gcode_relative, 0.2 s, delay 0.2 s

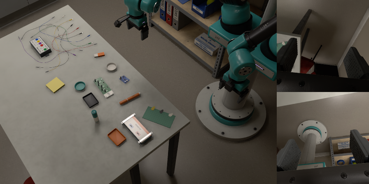R 625 -311 277, 0 0 -100, 0 -100 0, 94. L 537 213 230, 0 0 -100, 0 100 0, 89. Camera 1270 551 1280, -34 -47 -82, -77 64 -5

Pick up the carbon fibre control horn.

T2 G91 G1 X19.7 Y-20.8 Z-16.2 A0.0 B-0.5 C3.9 S31.0
